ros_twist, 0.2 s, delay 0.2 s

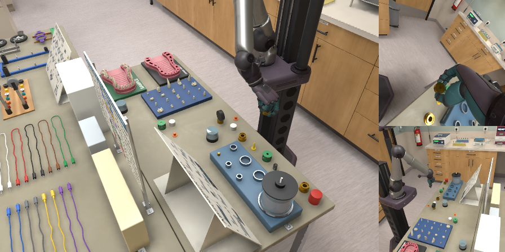R 210 313 147, 0 -1 -100, -54 84 -1, 22, tips 15 27 125, 24 65 126, 6 64 125, -10 43 56, -22 42 51. Base. Camera 792 1080 923, -23 -70 -67, -94 35 -5

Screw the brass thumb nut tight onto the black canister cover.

twist: {linear: {x: 0.104, y: 0.216, z: 0.047}, angular: {x: 0.01, y: 0.01, z: 0.03}}
gripper: {position: 0.007}
thumb: {thumb_x: 0.000, thumb_y: 0.000, thumb_z: 0.000}
index: {index_x: 0.000, index_y: 0.000, index_z: 0.000}
middle: {middle_x: 0.000, middle_y: 0.000, middle_z: 0.000}
ring: {ring_x: 0.000, ring_y: 0.000, ring_z: 0.000}
little: {little_x: 0.000, little_y: 0.000, little_z: 0.000}
cmd_vel: {linear: {x: 0.000, y: 0.000}, angular: {z: 0.00}}
